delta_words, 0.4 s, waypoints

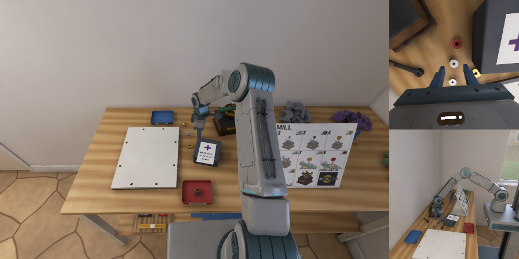R 29 747 639, 0 100 0, -21 0 -98, 44. Base. Head -3 49. Camera 800, 0 75 66, 100 0 0

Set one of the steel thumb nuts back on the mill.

R down 38 away 1 tipaway 0 B500500500
